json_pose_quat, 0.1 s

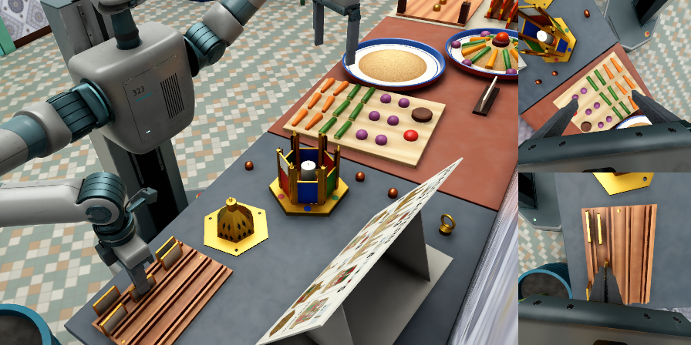R 507 -387 33, 0 0 -100, 100 -8 0, 3. L 482 339 242, 0 0 -100, -94 34 0, 128. Base. Camera 1076 -572 794, -53 52 -67, 75 66 -8
{"right": {"position": [0.507, -0.387, 0.033], "rotation": [0.001, -0.734, -0.679, 0.002], "gripper": 0.003}, "left": {"position": [0.482, 0.339, 0.242], "rotation": [0.001, 0.575, -0.818, -0.003], "gripper": 0.128}, "base": [0.000, 0.000, 0.000]}

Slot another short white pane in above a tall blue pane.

{"right": {"position": [0.507, -0.386, 0.055], "rotation": [0.001, -0.734, -0.679, 0.001], "gripper": 0.000}}
